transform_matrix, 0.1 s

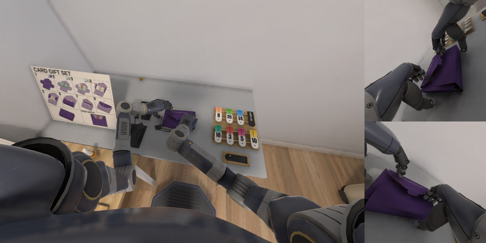R 472 54 32, 31 -5 -95, 93 -20 32, 61, tips 15 9 125, 20 85 125, 3 85 125, -12 85 121, -27 87 109. L 526 186 35, 31 -32 -89, -49 75 -44, 61, tips 15 -9 124, 21 -85 126, 4 -84 125, -12 -85 122, -28 -87 109. Base. Head 10 57. Camera 101 13 644, 53 9 -84, 17 -98 0
right matrix: 0.207 0.927 0.314 0.472 0.978 -0.200 -0.054 0.054 0.012 0.318 -0.948 0.032; gripper: 0.061; thumb: 0.015 0.009 0.125; index: 0.020 0.085 0.125; middle: 0.003 0.085 0.125; ring: -0.012 0.085 0.121; little: -0.027 0.087 0.109
left matrix: -0.812 -0.494 0.313 0.526 -0.579 0.750 -0.320 0.186 -0.077 -0.441 -0.894 0.035; gripper: 0.061; thumb: 0.015 -0.009 0.124; index: 0.021 -0.085 0.126; middle: 0.004 -0.084 0.125; ring: -0.012 -0.085 0.122; little: -0.028 -0.087 0.109
base: 0.000 0.000 0.000
head: 0.175 0.996

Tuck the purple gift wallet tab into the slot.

right matrix: 0.204 0.928 0.311 0.473 0.979 -0.197 -0.051 0.058 0.014 0.315 -0.949 0.031; gripper: 0.060; thumb: 0.016 0.009 0.125; index: 0.021 0.085 0.125; middle: 0.004 0.085 0.125
left matrix: -0.811 -0.492 0.316 0.528 -0.578 0.754 -0.312 0.186 -0.085 -0.436 -0.896 0.034; gripper: 0.060; index: 0.021 -0.083 0.126; middle: 0.005 -0.084 0.125; ring: -0.012 -0.086 0.122; little: -0.027 -0.087 0.109
